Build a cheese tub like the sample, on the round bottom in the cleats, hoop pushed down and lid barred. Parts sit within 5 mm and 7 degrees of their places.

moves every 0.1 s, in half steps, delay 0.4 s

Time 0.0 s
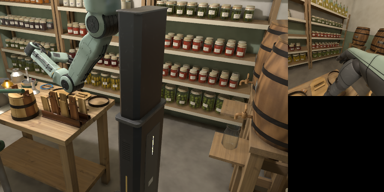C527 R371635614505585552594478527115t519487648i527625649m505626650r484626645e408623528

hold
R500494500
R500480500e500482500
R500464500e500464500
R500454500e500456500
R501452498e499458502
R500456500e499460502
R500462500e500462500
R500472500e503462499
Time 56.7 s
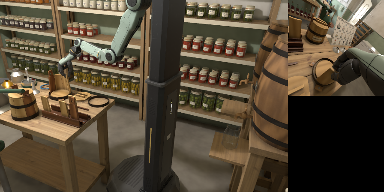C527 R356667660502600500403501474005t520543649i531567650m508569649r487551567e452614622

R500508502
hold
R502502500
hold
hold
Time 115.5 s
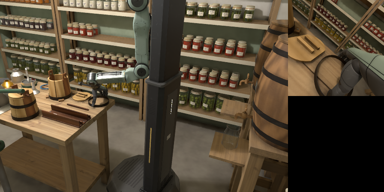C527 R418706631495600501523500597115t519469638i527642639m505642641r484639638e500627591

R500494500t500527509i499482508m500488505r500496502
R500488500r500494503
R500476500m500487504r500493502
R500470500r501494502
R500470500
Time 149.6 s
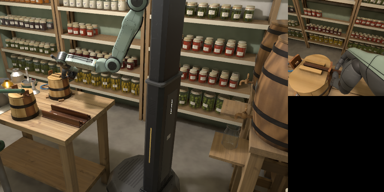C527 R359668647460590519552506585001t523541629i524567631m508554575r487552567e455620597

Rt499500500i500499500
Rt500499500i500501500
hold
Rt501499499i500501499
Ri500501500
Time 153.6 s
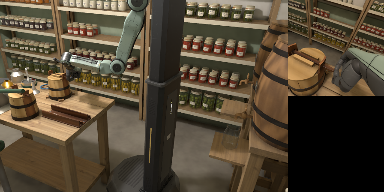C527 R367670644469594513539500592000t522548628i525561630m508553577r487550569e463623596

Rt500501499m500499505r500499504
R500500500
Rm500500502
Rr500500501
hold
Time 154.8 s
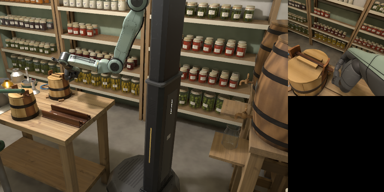C527 R365670645469594513539500592000t522547628i525563630m509553582r487550573e459621597

R526444488t499477502i497520502m499498505r500499506
R521450491t500484500i498517500m499501505
R515466495i499508500
R509482496
hold
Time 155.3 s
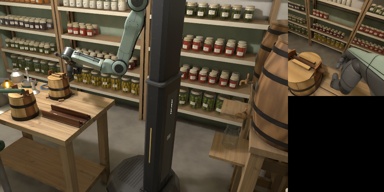C527 R372659641468594513539500592014t522532631i523580632m508551586r487549577e466623595

hold
hold
hold
hold
hold
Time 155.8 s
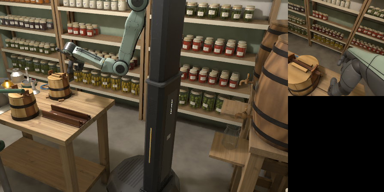C527 R375653640469594513539500592031t522521631i521591632m508553590r487549580e467624595

hold
hold
hold
hold
hold
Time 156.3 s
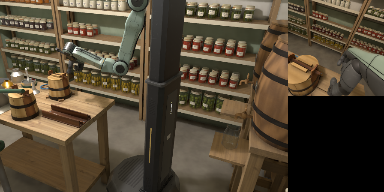C527 R375653640469594513539500592031t522521631i521591632m508553590r487549580e467624595

hold
hold
hold
hold
hold
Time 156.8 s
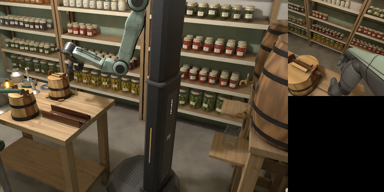C527 R375653640469594513539500592031t522521631i521591632m508553590r487549580e467624595

done
